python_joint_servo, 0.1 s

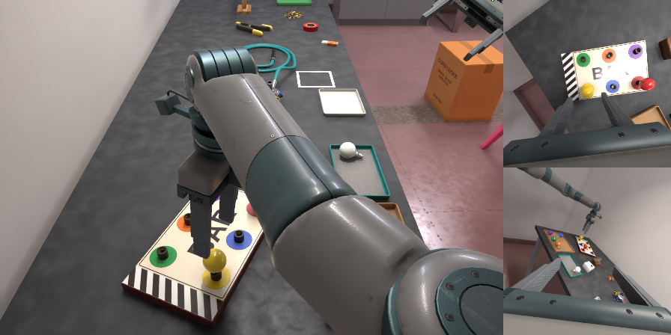R joints 41 29 -13 100 -74 84 -69, 603 -106 253, 0 97 -26, 91 11 41, 128. L joints 76 82 -71 97 -96 93 -137, 518 620 141, 7 7 -100, 47 -88 -2, 70. Torso joints 664. Camera 151 827 603, 62 -47 -63, -61 -79 -1
right.servo_j([0.720, 0.499, -0.231, 1.753, -1.289, 1.465, -1.196])
right.gripper.move(0.128)
left.servo_j([1.335, 1.424, -1.239, 1.698, -1.678, 1.615, -2.391])
left.gripper.move(0.070)
torso.move(0.664)

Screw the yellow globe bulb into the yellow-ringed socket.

right.servo_j([0.721, 0.499, -0.232, 1.753, -1.290, 1.465, -1.196])
left.servo_j([1.366, 1.493, -1.200, 1.879, -1.767, 1.604, -2.164])
